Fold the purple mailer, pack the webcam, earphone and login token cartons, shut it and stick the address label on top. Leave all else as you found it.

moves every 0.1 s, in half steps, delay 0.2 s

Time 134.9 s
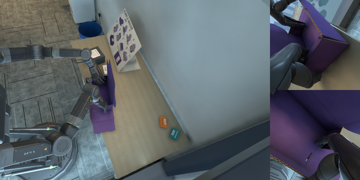C559 R470759359461590479587543523096t516491623i521604625m504606625r487607622l472604602e437713290 L472764417542590512476499597017t514468624i521436625m504436624r487435622l473437610e373714427

Rr504500500 L495494491499498510500t501509500i500492500m500492500r500491500l500491500
L495492491498500513500t500503500i500498500m500498500r500497500l500497500
L495492491498500513500t500506500i500494500m500494500r500494500l500494500
Rt500501500 L495494491500500512500t500503500i500498500m500498500r500498500l500497500
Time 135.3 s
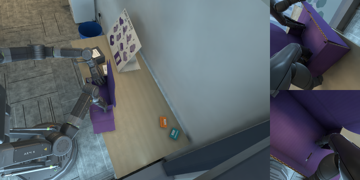C559 R470759359461590479587543523096t516491623i521604625m504606625r487607622l472604602e437713290 L470763415534593511476497597034t515478624i521429625m504428625r487428622l473426610e375713427

L496494493499498510500t500507500i500492500m500493500r500493500l500492500
L496494493499498510500t500503500i500498500m500498500r500498500l500498500
L495496491500498512500t500507500i500493500m500493500r500493500l500494499
Rt499501500m495500500 L496496493501498509500t500502500i500498500m500498500r500498500l500498499
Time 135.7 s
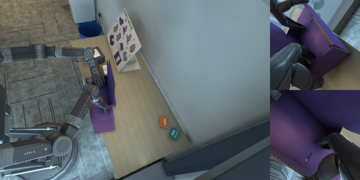C559 R470759359461590479587544523096t516491623i521604625m504606625r488607622l472604602e437713290 L469762414526596511476496597045t515483624i521423625m504423625r487422622l473420610e378711427

L496498493501498509500t500507500i500493500m500493500r500493500l500493500
L496498493501498509500t500502500i500498500m500498500r500498500l500498500
L498498492501498509500t500507500i500494500m500493500r500494500l500494500
L498498492501498509500t500502500i500499500m500499500r500499500l500499500
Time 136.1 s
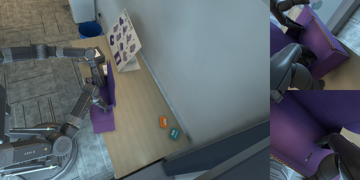C559 R470759359461590479587543523096t515492623i521604625m504606625r488607622l472604602e437713290 L468762413519598511475494597056t515489624i521417625m504417625r487417622l473414609e380710426

Rr503500499 L498498492501498509500t500507500i500494500m500494500r500494500l500496499
L496498493501498509500t500502500i500498500m500499500r500498500l499500500
Rt500501500 L496498493501498509500t500506500i500493500m500493500r500493500l499493498
L498498492502498508500t500502500i500498500m500498500r500498500l499495499
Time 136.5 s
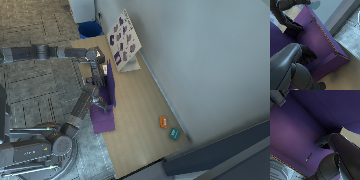C559 R470759359461590479587543523096t515492623i521604625m504606625r488607621l472604602e437713290 L468762412512599512474492596066t515494624i521413625m504413625r487412622l473413610e382709425

Rt500497500r503501500 L498498492502498508500t500507500i500494500m500493500r500493500l500492497
Rt500496500 L496498493501498509500t500506500i500495500m500494500r500494500l500494498
Li500495500
hold
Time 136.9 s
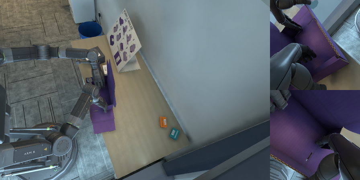C559 R470759359461590479587543523096t515490623i521604625m504607625r488607621l472604602e437713290 L467762411506599513473489596077t515499624i521407625m504407625r487406622l473406607e384709425

Rt500499500r503500500
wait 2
L501506497499500503500
L503524498498498504500
Rr503499501 L505530497498498504500
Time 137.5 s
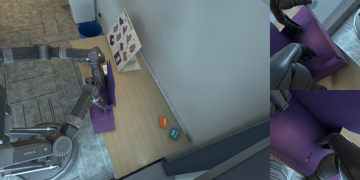C559 R470759359461590479587543523096t515487623i521604625m504606625r488607621l472604602e437713290 L467763411504599513473489596084t515503624i521404625m504403625r487403622l473404607e385708424

L502524499
R499496498499500498500 L497522499
L497524499i498499500
L497526499
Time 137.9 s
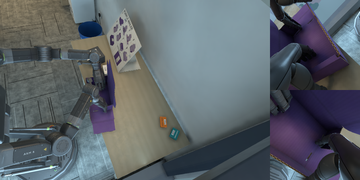C559 R470759359461590479587544523096t515487623i521604625m504606625r487608622l472604602e437713291 L467766410503599510473491596084t515503624i522404625m504404625r487403622l473404607e388709422

Rm496499499r503498500 L497528499
hold
hold
R502496499506504487500 Li497498499
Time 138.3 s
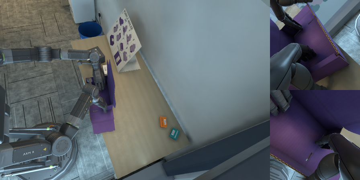C559 R469759359461590479587544523096t515487623i521604625m504606625r488607622l472604602e437713291 L467766410503600508473494596084t515503624i522405625m504404625r487403622l473404607e388709422

R503494498514506477500 L499530498
R501490497517508471500m495501500 Li497498500m500499501
R501488497517508471500t500501500 L497528499i496498500
R502486499514506470500 Li496497500
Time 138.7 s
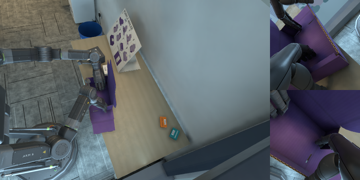C559 R470759359468594486591534523096t515487623i521604625m504605625r488607622l472604602e437716287 L467766410503600507473494596083t515503624i522405625m504404625r487403622l473404607e388709421

R503478501512502467500m496501500
R503470501511502468500m496502500 L497530499m501498501
R500464500508500471500 Li496496500
R502456499504500476500
